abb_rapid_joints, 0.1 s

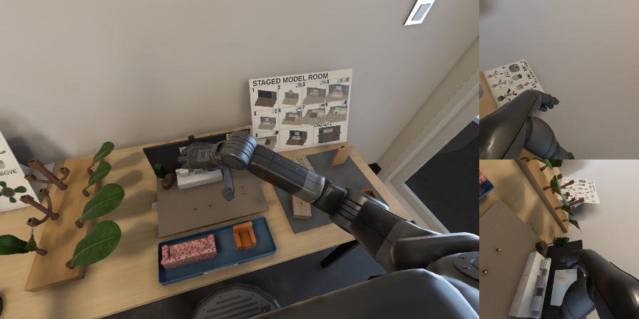R joints 37 22 -50 103 32 -61 -26, 492 -10 129, 49 -9 -87, 28 96 6, 96, tips 15 -20 118, 21 111 122, 4 111 122, -13 112 119, -28 109 99. L joints -26 12 74 128 103 -51 44, 249 485 377, 81 -57 13, -57 -82 -3, 96, tips 15 12 123, 21 -106 124, 4 -106 125, -13 -107 122, -28 -104 102. Torso joints 370. Base. Head -14 50. Camera 65 -17 664, 62 -16 -77, -25 -97 0
T_ROB_R: MoveAbsJ [36.8,21.8,-50.3,103.5,32.1,-61.2,-26.5], vmax, fine, tool0;
T_ROB_R: g_MoveTo 96.0;
T_ROB_R: Set_thumb [15.0,-19.8,118.4];
T_ROB_R: Set_index [20.7,111.0,121.8];
T_ROB_R: Set_middle [4.1,110.6,122.5];
T_ROB_R: Set_ring [-12.6,111.8,118.7];
T_ROB_R: Set_little [-28.3,109.0,99.1];
T_ROB_L: MoveAbsJ [-26.3,11.7,73.8,128.5,103.4,-51.1,43.8], vmax, fine, tool0;
T_ROB_L: g_MoveTo 96.0;
T_ROB_L: Set_thumb [15.1,12.0,123.1];
T_ROB_L: Set_index [21.1,-105.6,124.2];
T_ROB_L: Set_middle [4.0,-106.2,125.3];
T_ROB_L: Set_ring [-12.6,-106.9,121.5];
T_ROB_L: Set_little [-28.1,-104.4,102.2];
Set_torso [370.5];
Set_base [0.0,0.0,0.0];
Set_head [-14.3,50.4];

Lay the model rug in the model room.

T_ROB_R: MoveAbsJ [31.8,25.7,-46.4,107.2,27.9,-63.5,-18.3], vmax, fine, tool0;
T_ROB_R: g_MoveTo 95.9;
T_ROB_R: Set_thumb [15.0,-17.8,120.4];
T_ROB_R: Set_index [20.7,111.0,120.8];
T_ROB_R: Set_middle [4.1,111.6,122.5];
T_ROB_R: Set_ring [-12.6,111.7,118.8];
Set_base [0.0,0.1,0.0];
